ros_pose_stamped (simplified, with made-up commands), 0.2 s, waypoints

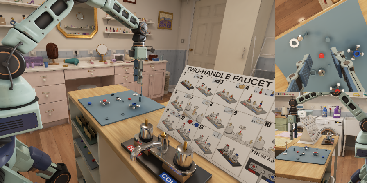R 615 59 144, 0 -1 -100, -20 -98 1, 45. Base. Camera 90 -685 362, 55 77 -31, 82 -57 3
pose: {position: {x: 0.6151, y: 0.0588, z: 0.1437}, orientation: {x: 0.995, y: -0.102, z: -0.002, w: 0.003}}
gripper: {position: 0.0453}
base: {forward: 0.0000, left: 0.0000, turn_left: 0.000}

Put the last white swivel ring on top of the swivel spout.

pose: {position: {x: 0.6400, y: 0.1041, z: 0.1417}, orientation: {x: 0.993, y: -0.120, z: 0.002, w: 0.002}}
base: {forward: 0.0000, left: 0.0003, turn_left: 0.000}
